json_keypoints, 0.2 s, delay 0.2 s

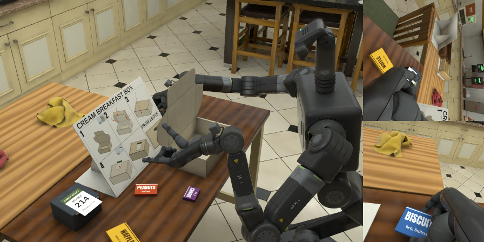R 704 -311 28, 27 36 -89, 82 -57 1, 33, tips 16 10 124, 15 73 125, 6 44 70, -10 40 62, -21 39 56. L 570 304 304, 91 -40 11, -38 -72 58, 72, tips 15 12 123, 16 -105 124, 6 -44 74, -10 -40 66, -22 -39 60. Base. Camera 360 1226 969, 12 -84 -53, -99 -14 -1
{"right": {"points": [671.8, -354.6, 134.8, 682.0, -295.6, 27.5, 725.8, -326.1, 28.1], "thumb": [15.8, 10.1, 124.5], "index": [14.9, 73.3, 125.0], "middle": [6.2, 43.7, 70.2], "ring": [-10.0, 40.4, 62.2], "little": [-21.2, 39.4, 56.4]}, "left": {"points": [460.7, 351.5, 291.0, 552.7, 271.0, 330.6, 587.5, 336.9, 276.9], "thumb": [15.1, 12.3, 123.0], "index": [15.6, -105.5, 123.8], "middle": [5.9, -43.7, 74.3], "ring": [-10.0, -39.7, 66.0], "little": [-21.6, -39.2, 59.9]}, "base": [0.0, 0.0, 0.000]}

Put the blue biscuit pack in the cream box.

{"right": {"points": [628.4, -363.4, 226.9, 642.5, -308.0, 119.6, 675.3, -329.2, 120.1], "thumb": [16.5, 20.3, 123.5], "index": [15.6, 64.0, 123.3], "middle": [6.2, 43.7, 66.2], "ring": [-10.0, 40.4, 58.3], "little": [-20.9, 40.0, 53.5]}, "left": {"points": [459.6, 351.6, 291.7, 551.6, 271.2, 331.3, 586.4, 337.0, 277.7], "thumb": [15.0, 11.9, 123.1], "index": [15.7, -105.6, 124.2], "middle": [5.8, -43.3, 75.0], "ring": [-10.0, -39.8, 65.8], "little": [-21.4, -39.1, 59.8]}}
